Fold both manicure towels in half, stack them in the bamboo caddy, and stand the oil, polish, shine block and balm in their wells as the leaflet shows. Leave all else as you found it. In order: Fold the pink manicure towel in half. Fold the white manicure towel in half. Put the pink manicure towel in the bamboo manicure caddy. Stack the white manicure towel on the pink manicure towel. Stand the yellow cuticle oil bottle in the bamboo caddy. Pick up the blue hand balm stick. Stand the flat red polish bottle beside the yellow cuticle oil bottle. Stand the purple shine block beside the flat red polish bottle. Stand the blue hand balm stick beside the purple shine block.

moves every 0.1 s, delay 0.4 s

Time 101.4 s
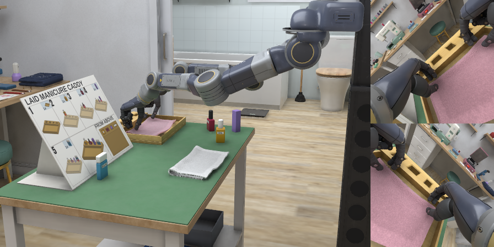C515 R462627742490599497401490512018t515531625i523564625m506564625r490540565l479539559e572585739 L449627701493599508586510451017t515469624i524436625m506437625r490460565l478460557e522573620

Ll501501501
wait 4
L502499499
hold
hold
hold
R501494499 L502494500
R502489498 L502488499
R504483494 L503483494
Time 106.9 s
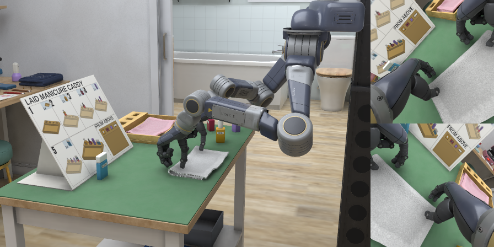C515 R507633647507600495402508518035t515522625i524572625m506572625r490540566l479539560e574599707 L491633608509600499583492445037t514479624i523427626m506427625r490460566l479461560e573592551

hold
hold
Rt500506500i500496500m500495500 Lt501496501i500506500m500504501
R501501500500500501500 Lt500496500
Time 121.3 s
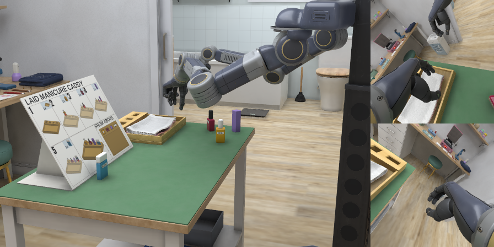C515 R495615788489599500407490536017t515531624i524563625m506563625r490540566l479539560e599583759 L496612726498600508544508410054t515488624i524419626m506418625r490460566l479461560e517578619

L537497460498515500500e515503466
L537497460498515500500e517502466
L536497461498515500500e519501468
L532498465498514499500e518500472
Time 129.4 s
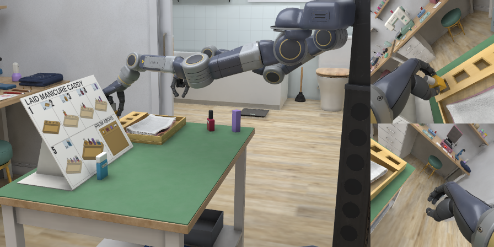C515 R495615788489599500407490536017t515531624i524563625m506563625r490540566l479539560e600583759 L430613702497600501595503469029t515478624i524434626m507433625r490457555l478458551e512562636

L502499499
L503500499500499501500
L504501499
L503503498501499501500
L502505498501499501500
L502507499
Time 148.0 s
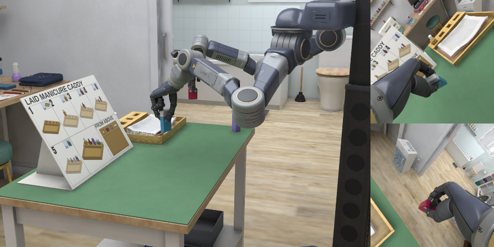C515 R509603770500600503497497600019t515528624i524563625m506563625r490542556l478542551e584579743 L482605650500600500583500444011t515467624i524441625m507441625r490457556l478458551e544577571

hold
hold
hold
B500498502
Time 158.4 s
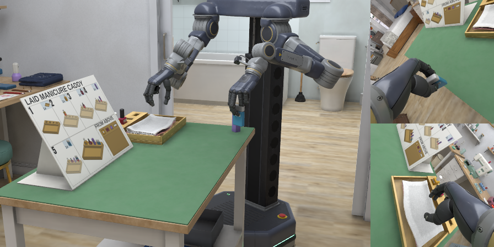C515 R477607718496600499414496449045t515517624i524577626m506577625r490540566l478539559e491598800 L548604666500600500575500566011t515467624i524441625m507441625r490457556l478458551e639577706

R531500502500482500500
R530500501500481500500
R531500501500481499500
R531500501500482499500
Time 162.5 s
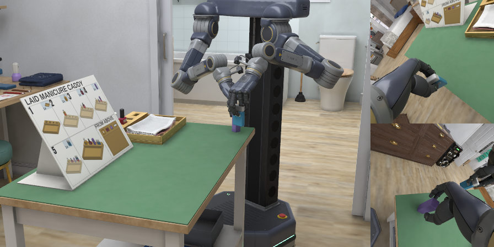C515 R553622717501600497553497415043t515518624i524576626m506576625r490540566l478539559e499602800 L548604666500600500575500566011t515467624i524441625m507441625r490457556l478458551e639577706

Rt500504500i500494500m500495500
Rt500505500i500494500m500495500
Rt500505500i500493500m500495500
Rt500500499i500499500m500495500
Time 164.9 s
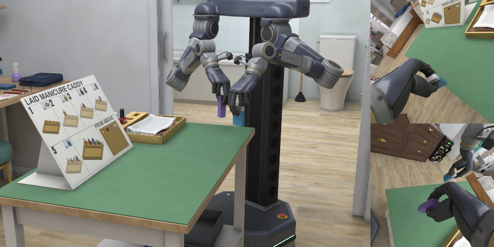C515 R533604721501600497539497408019t515529624i523562626m506563625r490543556l478542551e491598801 L548604666500600500575500566011t515467624i524441625m507441625r490457556l478458551e639577706

R450497509501511500500
R449499509501511500500
R449500509500512501500
R449500509500512501500
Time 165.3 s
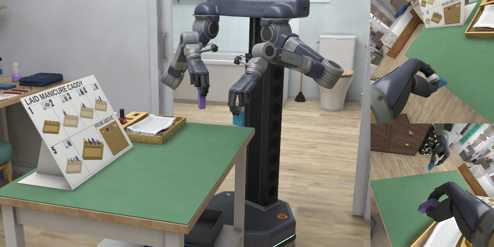C515 R512598724501600496524496403019t515529624i523562626m506563625r490543556l478542551e486598807 L548604666500600500575500566011t515467624i524441625m507441625r490457556l478458551e639577706

R449500509500512500500
R449501509500511500500
R449503509500511501500
R450506508500512501500
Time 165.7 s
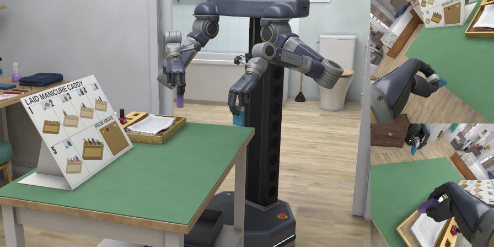C515 R490598728500600497506497400019t515529624i523562626m506563625r490543556l478542551e482598813 L548604666500600500575500566011t515467624i524441625m507441625r490457556l478458551e639577706

R451511508500512500500e494499512
R452515509500511500500
R455516508499510501500
R461515507499509501500
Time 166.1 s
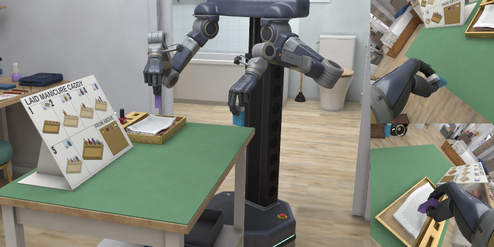C515 R467600731500600497489497401019t515529624i523562626m506563625r490543556l478542551e480598817 L548604666500600500575500566011t515467624i524441625m507441625r490457556l478458551e639577706

R470511506500507500500
R480507504500505500500
R489503503
R496501502500501501500
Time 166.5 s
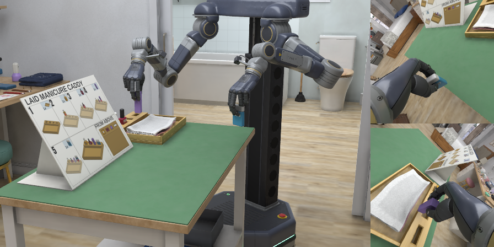C515 R448607734499600497473497404019t515529624i523562626m506563625r490543556l478542551e479598822 L548604666500600500575500566011t515467624i524441625m507441625r490457556l478458551e639577706

hold
hold
hold
hold
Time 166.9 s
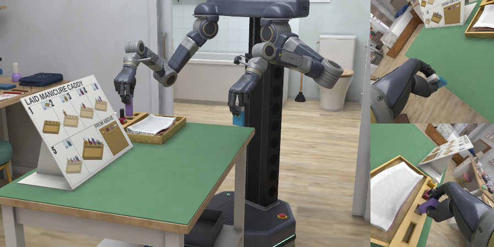C515 R441609735499600497469497405019t515529624i523562626m506563625r490543556l478542551e478598822 L548604666500600500575500566011t515467624i524441625m507441625r490457556l478458551e639577706

hold
R501499501
Rt503514496m499495498
hold
R501500501
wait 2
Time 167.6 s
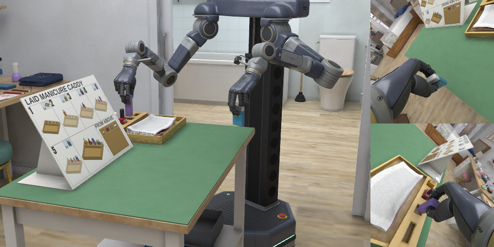C515 R442609735499600497469497405019t515529624i523562626m506563625r490543556l478542551e478598822 L548604666500600500575500566011t515467624i524441625m507441625r490457556l478458551e639577706

hold
R501502501500500499500
R501504502
R501506502
R500507501
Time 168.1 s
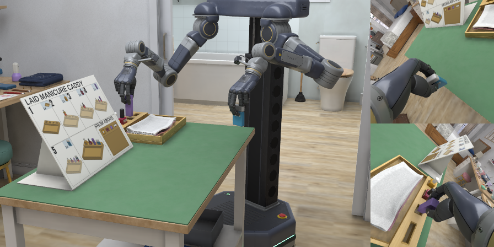C515 R442609735499600497469497405019t515529624i523562626m506563625r490543556l478542551e478598822 L548604666500600500575500566011t515467624i524441625m507441625r490457556l478458551e639577706

R500509501t501514496
R501510501
R500511502
R500511501
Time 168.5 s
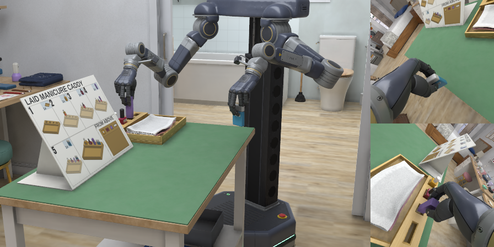C515 R442612735500600497469497405019t515529624i523562626m506563625r490543556l478542551e479599822 L548604666500600500575500566011t515467624i524441625m507441625r490457556l478458551e639577706

R500510501
R501507501501500500500
R500504501
hold
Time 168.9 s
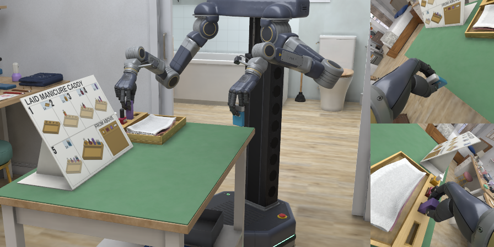C515 R442617735500600497469497405018t515529624i523562626m506563625r490543556l478542551e481600823 L548604666500600500575500566011t515467624i524441625m507441625r490457556l478458551e639577706

hold
Rt501510498i500494499m500496499
Rt500503499i500498499m500499499
Rt500499500i500501500m500501500
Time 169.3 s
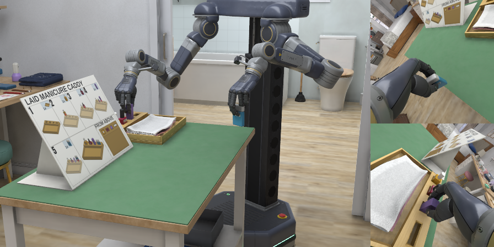C515 R442619735500600498469498405018t515529624i523562626m506563625r490543556l478542551e482601823 L548604666500600500575500566011t515467624i524441625m507441625r490457556l478458551e639577706

Rt500498500i499502500m500502500
Rt500498500i499503500m500503500
Rt500497500i500504500m500504500
Rt501491500i500511500m500509501r500498504l500499501
Rt501493500r500499504l501498505
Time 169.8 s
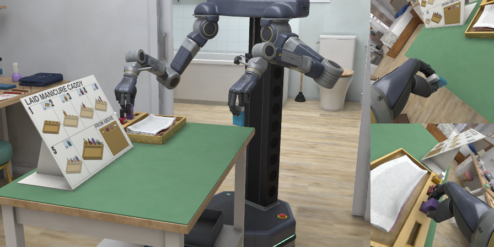C515 R442619735500600498469498405023t514526624i524564626m506565625r490543556l478542551e482601823 L548604666500600500575500566011t515467624i524441625m507441625r490457556l478458551e639577706

Rr500498507l500499504
Rm501502500
Rr500500503l500500502
Rr500500502
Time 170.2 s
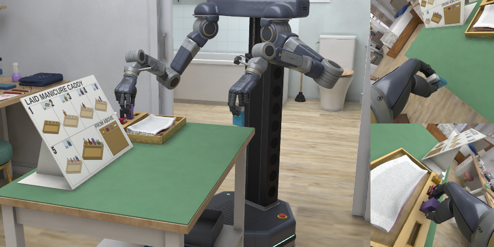C515 R442619735500600498469498405039t515519624i523574626m506573626r490541559l478540553e482601823 L548604666500600500575500566011t515467624i524441625m507441625r490457556l478458551e639577706

R500498501r500500502 L499499502
R501494501r500500502l500500502 L496499505500501500500
R501488502 L490500510500503500500
R500479504499501500500r500500501 L481501518500506500500
R500472507500502500500l501500501 L472501525500508500500
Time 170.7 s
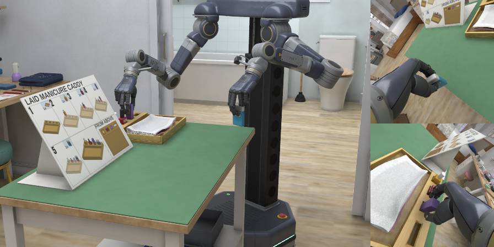C515 R442619735500600498469498405042t515518624i523575626m507575626r490540564l478540557e482601823 L548604666500600500575500566011t515467624i524441625m507441625r490457556l478458551e639577706

R500467516500505500500 L465501531499510500500e477499484
R500465525500508500500l501499501 L460501535499512501500e473498483
R501466535501510500500 L459500537500513501500e469499483
R501468543501513499500e494497514 L459501537500513501500e464500483
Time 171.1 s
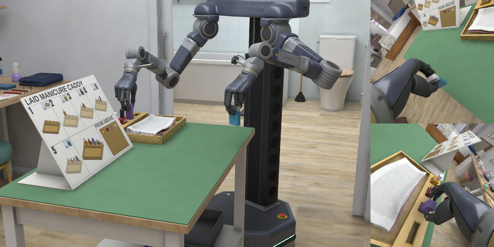C515 R442612736500600498468498405042t515518624i523575626m507575626r490540566l478540559e479599823 L542605671500600500579500561011t515467624i524441625m507441625r490457556l478458551e634578703

R500470547501514499500 L458502537500512500500e461499484
R500471547501514500500 L458502537500512500500e459498486
R501471547501515500500 L459501536500512501500e458498489
R501471547501515499500 L459501536500512501500e457498492
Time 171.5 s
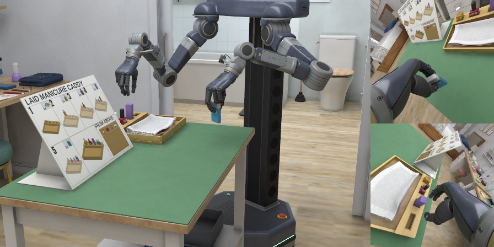C515 R443598748499600498456498410042t515518624i523576626m507575626r490540566l479539560e477598827 L524606686500600499589501546011t515467624i524441625m507441625r490457556l478458551e621578695

R501474543501513499500 L459500536500513501500e455496495
R501478536501511499500e486486518 L459500536500513501500e454495498
R501484525501508499500e486485521 L459500536500512501500e454495500
R501489516501505500500e489487517 L458500537500512501500e454494504
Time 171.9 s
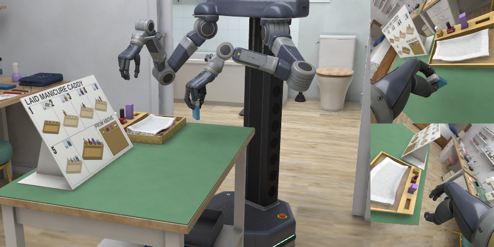C515 R443585768499600499437498422042t515518624i523576626m507575626r490540566l479539560e475596832 L506607702499600500596501529011t515467624i524441625m507441625r490457556l478458551e602577690

R501495508e495493510 L459500536500512501500e454493507
L459500536500512501500e456493510
L460502536500513502500e457494514
L460504535500513502500e458495518
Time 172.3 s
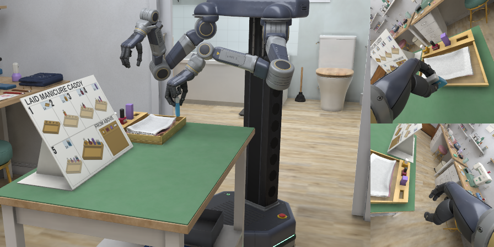C515 R443576782500600499426499433042t515518624i523576626m507575626r490540566l479539560e470591840 L487607719499600500600501510011t515467624i524441625m507441625r490457556l478458551e582574691

L460507535500512501500e459495521
L461508534500511501500e460495525
L465507531500510501500e465495525
L470506526500509501500
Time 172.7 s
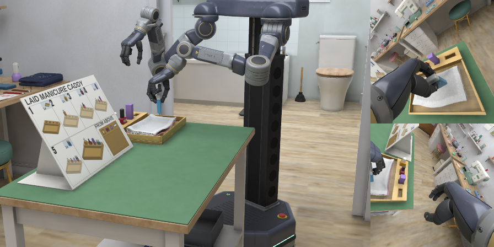C515 R443576783500600500425500433042t515518624i523576626m507575626r490540566l479539560e469590841 L469608735498600500600502490011t515467624i524441625m507441625r490457556l478458551e562571697

R502499500 L479504518500507501500
L488502510500504501500
L495500504
hold
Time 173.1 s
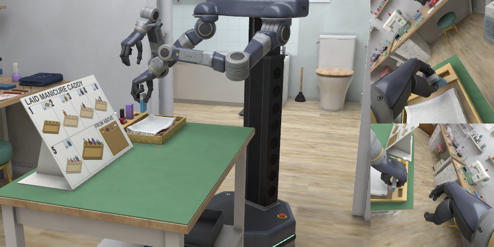C515 R443576783500600500425500433042t515518624i523576626m507575626r490540566l479539560e469590841 L452612750498600500597502474011t515467624i524441625m507441625r490457556l478458551e547568708

L502499499500500501500
hold
hold
hold
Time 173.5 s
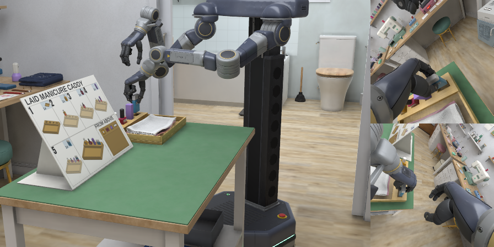C515 R443576783500600500425500433042t515518624i523576626m507575626r490540566l479539560e469590841 L447613754498600500595502469011t515467624i524441625m507441625r490457556l478458551e543568711

hold
L503499499
R502499499
hold
R502499500
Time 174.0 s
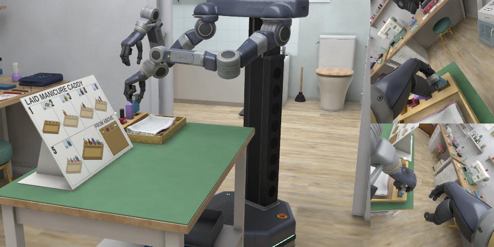C515 R443576783500600500425500433042t515518624i523576626m507575626r490540566l479539560e469590841 L447613754497600500595503469011t515467624i524441625m507441625r490457556l478458551e544568711

hold
L501500499
hold
L501501499501500500500
L501502499501499500500
L501504498
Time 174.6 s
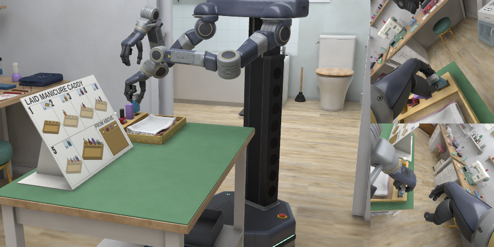C515 R443576783500600500425500433042t515518624i523576626m507575626r490540566l479539560e469590841 L447613753497600500595503469011t515467624i524441625m507441625r490457556l478458551e544568711

L501506499
L501508500
L502509500
L502511500
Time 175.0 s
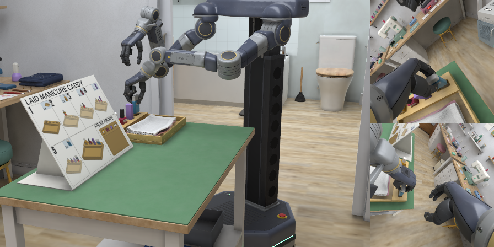C515 R443576783500600500425500433042t515518624i523576626m507575626r490540566l479539560e469590841 L447614753497600501595503470011t515467624i524441625m507441625r490457556l478458551e544569711

L501512500500499500500
L501512500
L501509500
L502505500
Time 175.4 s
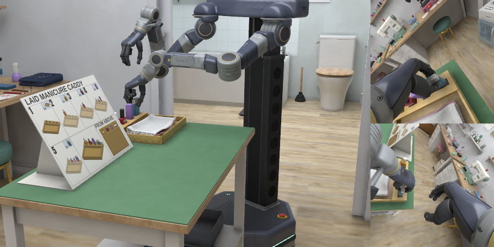C515 R443576783500600500425500433042t515518624i523576626m507575626r490540566l479539560e469590841 L447618752497600501595503470011t515467624i524441625m507441625r490457556l478458551e545571712

L502502500
hold
hold
Lt501492498i499505498m500504498
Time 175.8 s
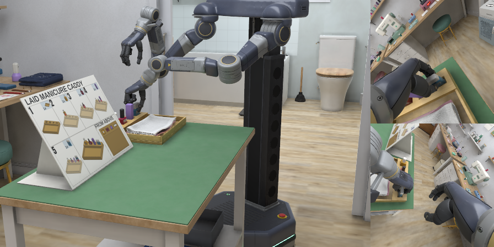C515 R443576783500600500425500433042t515518624i523576626m507575626r490540566l479539560e469590841 L447623752497600501595503470011t516467624i524442625m507441625r490457556l478458551e545573713

Lt500499500i500501500m500501500
Lt500501500i500499500m500499500
Lt500502500i500497500m500497500
Lt500503500i500496500m500496500
Lt500506500i500492500m500493500r500501501l500501501
Lt500506500i500491500m500492500r500501502
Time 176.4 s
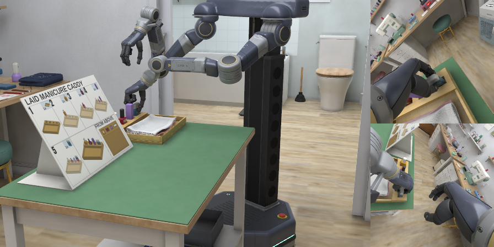C515 R443576783500600500425500433042t515518624i523576626m507575626r490540566l479539560e469590841 L447623752497600501595503470014t515469624i524441625m507441625r490457556l478458551e545573713

Lr500500505l501502505
Lm500497501r500501504l501501503
Lr500501506l501501506
L501497500
